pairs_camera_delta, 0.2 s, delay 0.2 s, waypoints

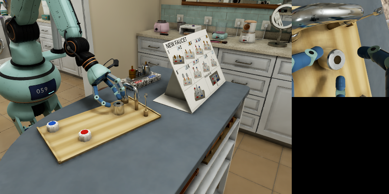R -116 3 845, 61 79 2, -12 11 -99, 63, tips 0 -40 147, 34 20 146, -34 20 147. Camera 1292, 0 -89 -45

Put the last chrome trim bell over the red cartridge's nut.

position x=+15 y=+18 z=-2 rotation rx=-0.2 ry=-0.5 rz=-0.3 grip=-1 thumb thumb_x=+0 thumb_y=+0 thumb_z=+1 index index_x=+0 index_y=+0 index_z=+0 middle middle_x=+0 middle_y=+0 middle_z=+0
